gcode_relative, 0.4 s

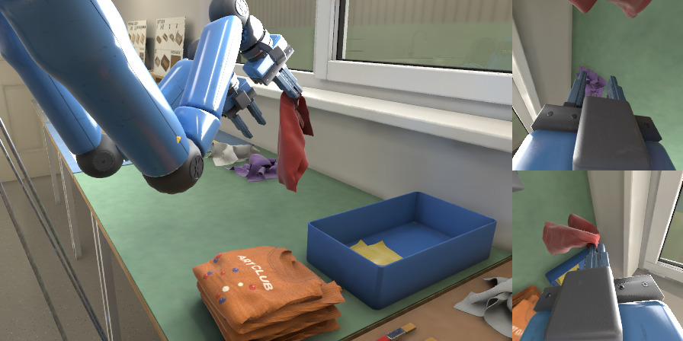R 598 35 1092, 72 0 -70, 70 0 72, 3. L 585 181 985, 59 0 -81, -81 0 -59, 40. Base. Camera 41 -688 1209, 51 80 -32, 84 -54 0

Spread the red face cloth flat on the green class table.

T1 G91 G1 X0.4 Y0.2 Z0.8 A0.0 B0.0 C0.0 S1.7
T2 G91 G1 X-35.0 Y18.5 Z-19.2 A-2.0 B1.5 C2.9 S40.1
